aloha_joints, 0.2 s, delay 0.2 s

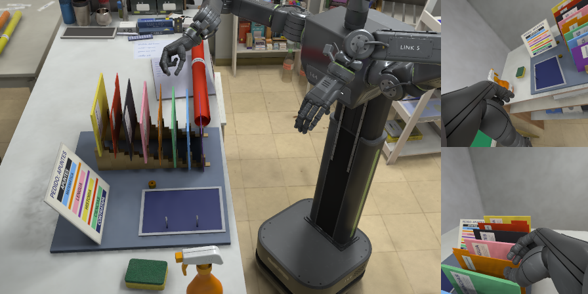R joints 101 73 -88 121 -124 57 -69, 561 -246 245, 46 57 -68, 81 -59 6, 11, tips 13 28 104, 20 51 105, 5 51 105, -9 34 55, -18 33 50. L joints -11 130 38 121 105 -64 55, 443 221 306, 0 0 -100, -100 0 0, 81, tips 13 10 103, 18 -89 104, 3 -90 105, -11 -90 102, -24 -88 86. Torso joints 804. Base. Camera 1166 801 990, -45 -60 -66, -80 59 1
[-0.185, 2.262, 0.669, 2.111, 1.837, -1.114, 0.962, 1.00, 0.013, 0.010, 0.103, 0.018, -0.089, 0.104, 0.003, -0.090, 0.105, -0.011, -0.090, 0.102, -0.024, -0.088, 0.086, 1.769, 1.267, -1.528, 2.116, -2.170, 1.002, -1.207, 0.13, 0.013, 0.028, 0.104, 0.020, 0.051, 0.105, 0.005, 0.051, 0.105, -0.009, 0.034, 0.055, -0.018, 0.033, 0.050, 0.804, 0.000, 0.000, 0.000]

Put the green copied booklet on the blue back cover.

[-0.185, 2.262, 0.669, 2.111, 1.837, -1.114, 0.962, 1.00, 0.013, 0.010, 0.103, 0.018, -0.089, 0.104, 0.003, -0.090, 0.105, -0.011, -0.090, 0.102, -0.024, -0.088, 0.086, 1.727, 1.277, -1.543, 2.132, -2.227, 0.973, -1.173, 0.18, 0.012, 0.026, 0.104, 0.020, 0.053, 0.106, 0.005, 0.053, 0.106, -0.009, 0.034, 0.055, -0.018, 0.033, 0.051, 0.804, 0.000, 0.000, 0.000]
